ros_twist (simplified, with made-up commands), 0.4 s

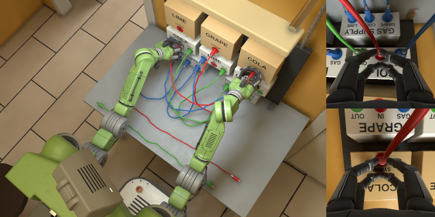R 780 -138 342, 95 3 -32, -3 100 -1, 10, tips 20 -9 144, 18 16 145, -18 4 142, -18 -4 142. L 770 247 211, 80 -7 -60, 9 100 0, 3, tips 19 5 143, 18 -13 146, -18 -5 145, -18 4 145. Base. Camera 131 -306 1571, 24 28 -93, 60 -79 -9

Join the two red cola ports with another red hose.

right_twist: {linear: {x: -0.027, y: 0.003, z: 0.003}, angular: {x: 0.01, y: 0.00, z: -0.07}}
right_gripper: {position: 0.000}
right_thumb: {thumb_x: -0.001, thumb_y: -0.003, thumb_z: 0.008}
right_index: {index_x: 0.000, index_y: 0.002, index_z: 0.010}
right_middle: {middle_x: 0.000, middle_y: 0.005, middle_z: 0.011}
right_ring: {ring_x: 0.000, ring_y: -0.002, ring_z: 0.011}
left_twist: {linear: {x: -0.021, y: -0.003, z: -0.010}, angular: {x: -0.01, y: 0.01, z: 0.13}}
left_gripper: {position: 0.000}
left_thumb: {thumb_x: 0.000, thumb_y: 0.000, thumb_z: 0.000}
left_index: {index_x: 0.000, index_y: 0.000, index_z: 0.000}
left_middle: {middle_x: 0.000, middle_y: 0.000, middle_z: 0.000}
left_ring: {ring_x: 0.000, ring_y: 0.000, ring_z: 0.000}
cmd_vel: {linear: {x: 0.001, y: 0.000}, angular: {z: 0.002}}
